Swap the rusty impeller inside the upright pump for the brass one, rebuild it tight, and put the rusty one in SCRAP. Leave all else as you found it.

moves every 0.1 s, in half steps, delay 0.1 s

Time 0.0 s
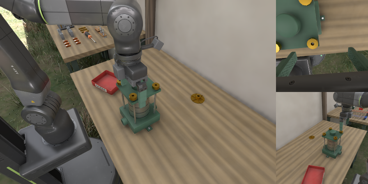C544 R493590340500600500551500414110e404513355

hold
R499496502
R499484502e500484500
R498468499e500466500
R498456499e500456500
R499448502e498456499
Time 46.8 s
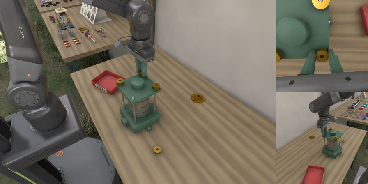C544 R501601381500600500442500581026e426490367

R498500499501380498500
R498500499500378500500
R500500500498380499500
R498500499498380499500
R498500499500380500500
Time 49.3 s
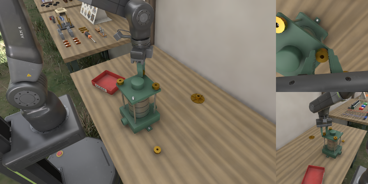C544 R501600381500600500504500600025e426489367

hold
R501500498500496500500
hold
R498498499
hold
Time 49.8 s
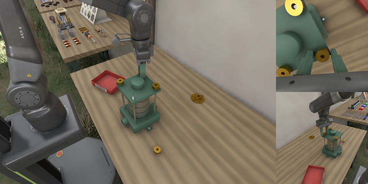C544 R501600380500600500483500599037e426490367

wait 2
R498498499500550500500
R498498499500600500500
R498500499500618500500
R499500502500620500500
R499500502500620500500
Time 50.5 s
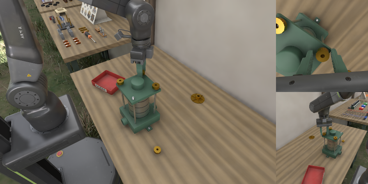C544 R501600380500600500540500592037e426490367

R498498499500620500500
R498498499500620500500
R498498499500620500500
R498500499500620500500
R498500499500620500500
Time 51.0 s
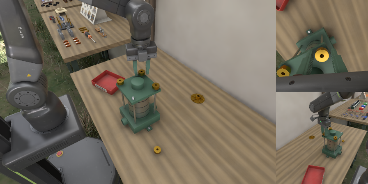C544 R501600381500600500600500493037e426490367

R497500501500620500500
R497498501500620500500
R498498499500620500500
R498498499500620500500
R500500500500622500500
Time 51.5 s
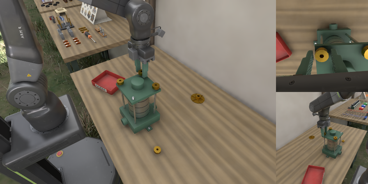C544 R501600380500600500537500407037e426489367

R500500500500620500500
R498500499500620500500
R498498499500620500500
R498498499500620500500
R498500499501620498500
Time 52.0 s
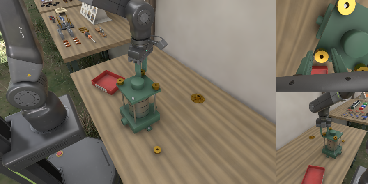C544 R501600380500600500432499426037e426490367

R497500501501620498500
R497498501500620500500
R500498500500620500500
R500500500500620500500
R498500499500620500500
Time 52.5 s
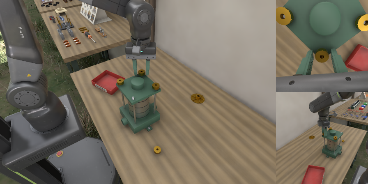C544 R501600381500600500402500518037e426490367

R498498499500612500463
R498498499500572500500
hold
hold
hold
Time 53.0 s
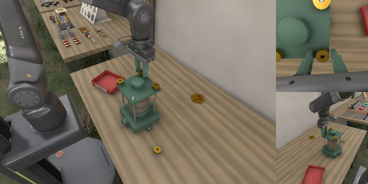C544 R501600381499600500442500581027e426490367

hold
hold
hold
R500498500499450497500
R500498500501400498500
R500498500500382500500
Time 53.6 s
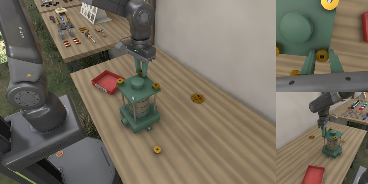C544 R501600381500600500423500564027e426490367

R498498499500380500500
R498498499500380500500
R498498499500380500500
R498498499500380500500
R498498499500380500500
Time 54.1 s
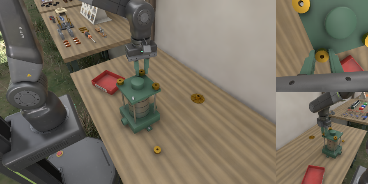C544 R501600381500600500409500459027e426490367

R498498499500380500500
R498498499500380500500
R498498499500378500500
R498498499500378500500
R498498499500380500500
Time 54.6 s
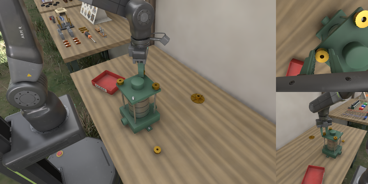C544 R501600381500600500497500400027e426490367

R496498498500380500500
R496498498500380500500
R497498496500380500500
R497498496500380500500
R497498496500380500500
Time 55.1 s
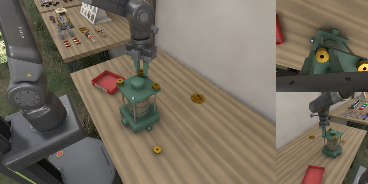C544 R501600381500600500589500454027e426489367

R499498497500380500500
R499498497500380500500
R499498497500380500500
R499498497500380500500
R499498497500380500500
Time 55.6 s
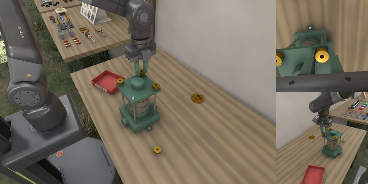C544 R501600381500600500573500568027e426489367

R499498497498378499500
R499498497498378499500
R499498497500388500510
R499498497500430500500
hold
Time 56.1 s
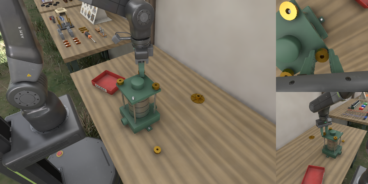C544 R501600381500600500488500599030e426489367

R500500500500496500500
R500500500
hold
hold
R498498499500550500500
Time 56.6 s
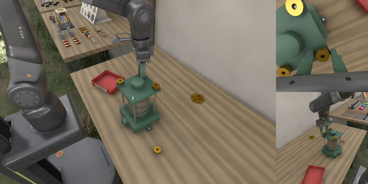C544 R501600380500600500483500599037e426490367

R497498501500600500500
R497498501498618499500
R498500499498620499500
R498500499500620500500
R498500499500620500500
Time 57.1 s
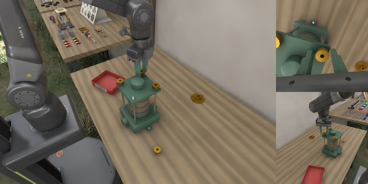C544 R501600381500600500576500565037e426490367

R498498499500620500500
R500498500500620500500
R500498500500620500500
R497500501500620500500
R497500501500622500500
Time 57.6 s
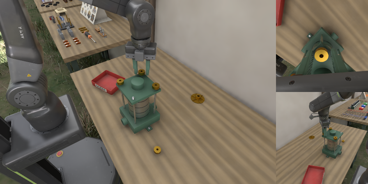C544 R501600381500600500592500460037e426490367

R498498499500622500500
R498498499500620500500
R498500499500620500500
R498500499500620500500
R498500499500620500500
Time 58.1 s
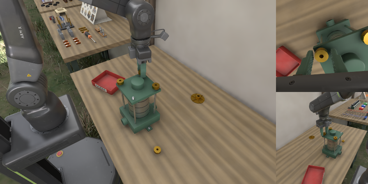C544 R501600381500600500515500401037e426490367

R498498499500620500500
R499498502500620500500
R499498502500620500500
R498500499500620500500
R498500499500620500500
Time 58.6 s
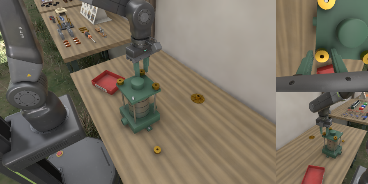C544 R501600381500600500412500453037e426490367

R498498499500620500500
R498498499500620500500
R498498499500620500500
R500500500498620499500
R500500500498612499463
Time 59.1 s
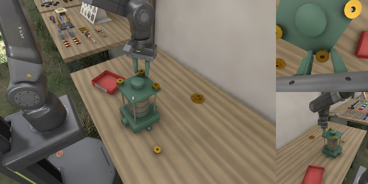C544 R501600380500600500419500559037e426490367

R497500501501570498500
R497498501501526498500
hold
hold
hold
R499498497500450500500
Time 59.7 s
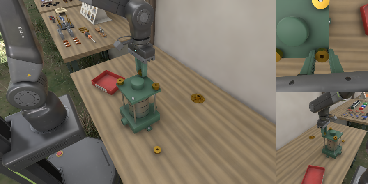C544 R501600381500600500442500581026e426489367

R499498497500400500500
R499498497500380500500
R499498497500380500500
R498498499500380500500
R498498499500378500500
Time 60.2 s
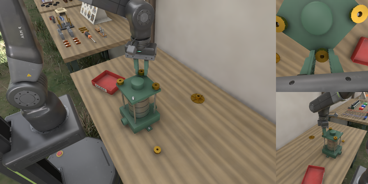C544 R501600381500600500401500515026e426490367

R498498499500378500500
R499498497500380500500
R499498497500380500500
R499498497500380500500
R499498497500380500500
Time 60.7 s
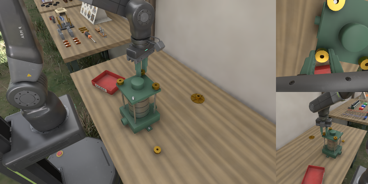C544 R501600381500600500454500411026e426490367

R499498497500378500500
R499498497500378500500
R499498497500380500500
R499498497500380500500
R499498497500380500500
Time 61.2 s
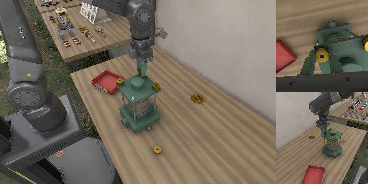C544 R501600381500600500560500420026e426490367

R499498497500380500500
R499498497500380500500
R499498497500380500500
R499498497500380500500
R499498497500380500500
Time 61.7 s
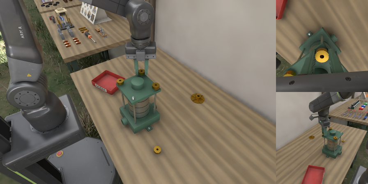C544 R501600381500600500600500508026e426489367

R499498497500380500500
R499498497500380500500
R499498497500378500500
R499498497500378500500
R499498497500388500511
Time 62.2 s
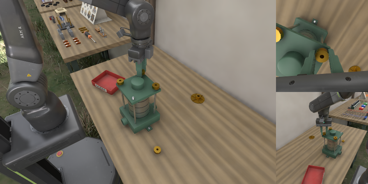C544 R501600381500600500525500597026e426489367

R499498497500430500500
R499498497500474500500
hold
hold
hold
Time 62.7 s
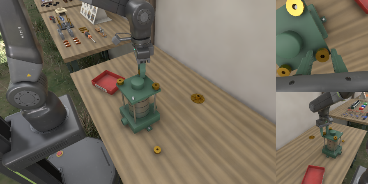C544 R501600380500600500483500598037e426489367

hold
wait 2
R497498501500548500500
R497498501500596500500
R498498499500616500500
R498500499500616500500
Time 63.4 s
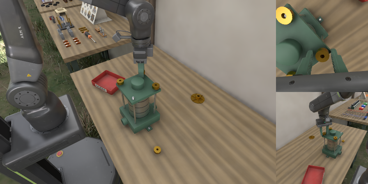C544 R501600381500600500528500596037e426489367

R500500500500616500500
R500500500500616500500
R498498499500616500500
R498498499500616500500
R498498499500616500500
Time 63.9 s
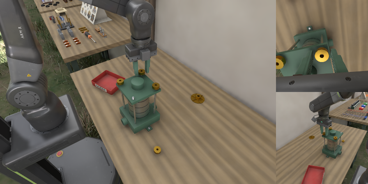C544 R501600380500600500598500520037e425489367

R498500499500616500500
R497500501500616500500
R497498501500608500463
R498498499500568500500
R498500499500526500500
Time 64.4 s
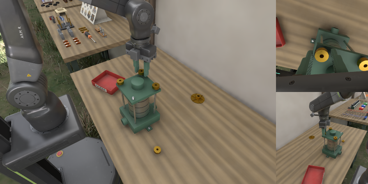C544 R501600381500600500573500432037e425489367

hold
hold
hold
R500500500500450500500
R500500500500402500500
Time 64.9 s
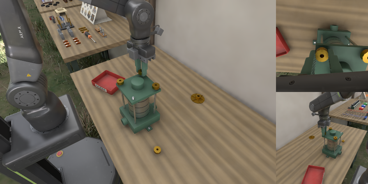C544 R501600381500600500575500434025e425489367

R500500500500386500500
R500500500500386500500
R498500499500384500500
R498500499500384500500
R498500499500384500500
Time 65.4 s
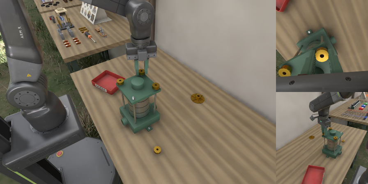C544 R501599381500600500597500524025e425489367

R498500499500384500500
R498500499500382500500
R498500499500382500500
R498500499500384500500
R498498499500392500500
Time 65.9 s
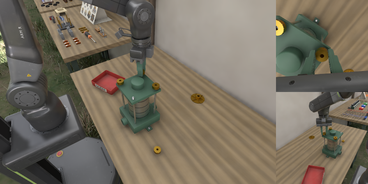C544 R501599381500600500513500599025e426489367

R498496499500432500500
R498494499
R498494499500496500500
hold
hold
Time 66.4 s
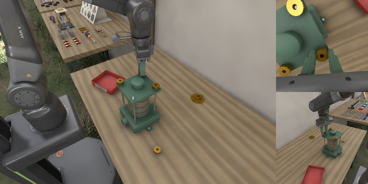C544 R501599381499600500483500599025e425489367

hold
R498494499
R497486501501504498500
R492468512501528498500
R485454526500552500500
R476460546500564500500
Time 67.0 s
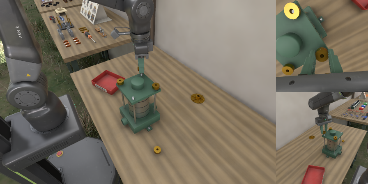C544 R500593383500600500503500600025e421488366

R468478562500570500500
R462502575500580500500
R462522579500588500500
R465546574502592501500
R469568561502596501500
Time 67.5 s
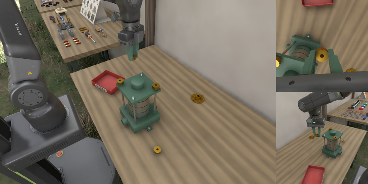C544 R491595402500600500571500571025e419488371

R478586543502596501500
R486594529500596500500
R490598515500596500500
R494600508500596500500
R497600501501596498500
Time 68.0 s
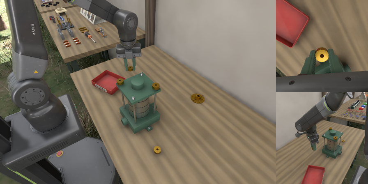C544 R487618410500600500600500498025e427493381

R498600499501596498500
R498596499500592500500
R498588499500586500500
R499570497501568498500
R499548497501548498500
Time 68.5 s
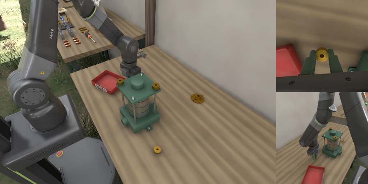C544 R487646410500600499562500421025e445506396

R498528499502524501500
R498514499502508501521
hold
R498500499
hold
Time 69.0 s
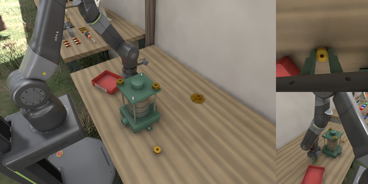C544 R487650410500600500552500415025e448508398

hold
hold
hold
hold
R499476497500518500500
R499452497500538500500
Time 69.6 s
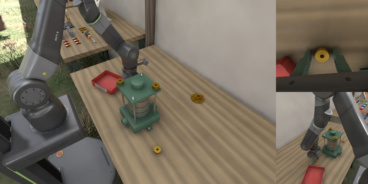C544 R487649410500600500548500412046e447507397

R498422499500562500500
R498402499500582500500
R499390497500592500500
R504388493500594500500
R506388488500594500500
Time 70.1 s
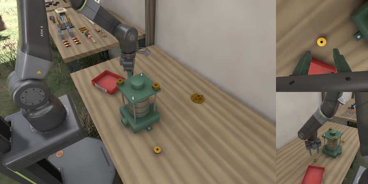C544 R487623409500600500477500403046e432495384

R508390479500594500500
R516394468500596500500
R524402454499596502500
R532416438499596502500
R540430426500594500500
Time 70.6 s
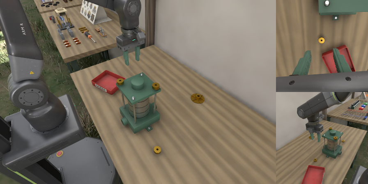C544 R493596399500600500410500457046e420488370

R546452414500594500500
R548474405498594499500
R552490403498594499500
R552498403498592499500
R548504410500586500500
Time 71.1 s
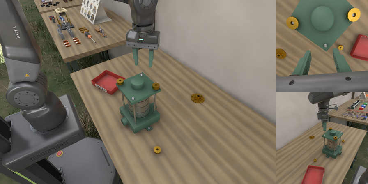C544 R506589374500600500410500543046e424489364

R540510422500578500500
R532530438498572499500
R523548455498566499500
R512550477498552499500
R502540492498536499500
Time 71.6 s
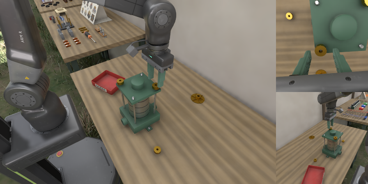C544 R514597359500600500453500588046e434492362

R497522501500520500500
hold
hold
hold
hold
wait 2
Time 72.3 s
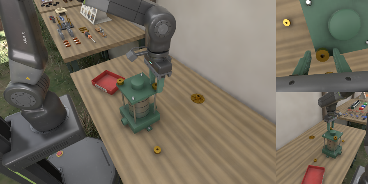C544 R514600359500600500461500592046e436492362

R497498501
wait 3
R499502502498500499493
R499504502498500499460
R497504501500500500460
R497500501500500500460
hold
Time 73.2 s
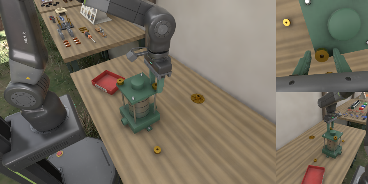C544 R514601360500600500461500592040e436493362

R497498501500500500471
hold
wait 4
R497498501500450500500
R497498501500400500500
R497498501500380500500
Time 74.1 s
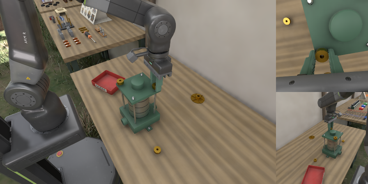C544 R514601360500600500449500586026e436493362

R497498501500380500500
R497498501502380501500
R497498501502380501500
R497498501500380500500
R497498501500380500500
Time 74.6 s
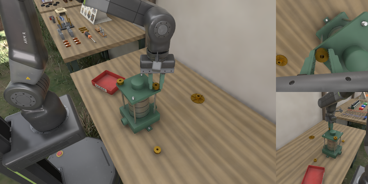C544 R514601360500600500400500492026e436493362

R497498501500380500500
R497498501500380500500
R497498501500380500500
R497498501500380500500
R497498501500378500500
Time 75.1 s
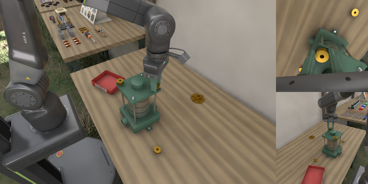C544 R514601360500600500475500403026e436492362

R497498501500378500500
R497498501500380500500
R499498502500380500500
R499498502500380500500
R499498502500380500500
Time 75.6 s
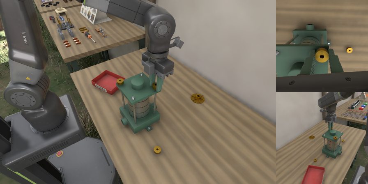C544 R514601359500600500576500435026e436493362

R497498501500380500500
R497498501500380500500
R497498501500380500500
R497498501500380500500
R497498501500380500500
